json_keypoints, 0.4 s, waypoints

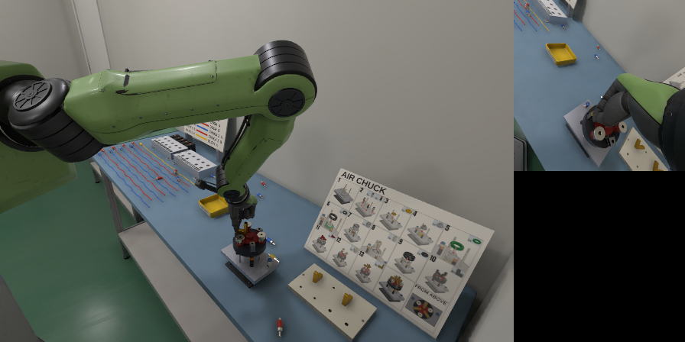R 380 -304 162, -9 5 -99, 100 4 -9, 0, tips 15 38 124, 17 49 125, 6 44 68, -10 41 60. Base. Camera -181 -612 678, 81 36 -47, 42 -91 3
{"arm": {"points": [391.0, -309.7, 281.0, 370.1, -304.3, 162.6, 390.0, -303.6, 160.8], "thumb": [14.6, 38.0, 124.4], "index": [17.2, 48.5, 124.5], "middle": [6.1, 43.7, 68.2], "ring": [-10.0, 41.4, 60.3]}, "base": [0.0, 0.0, 0.000]}

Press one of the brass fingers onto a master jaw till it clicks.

{"arm": {"points": [391.5, -311.2, 281.2, 370.1, -305.7, 162.8, 390.0, -304.8, 160.9], "thumb": [14.7, 42.0, 122.2], "index": [17.8, 48.3, 124.3], "middle": [6.1, 43.7, 68.3], "ring": [-10.0, 40.5, 61.4]}}
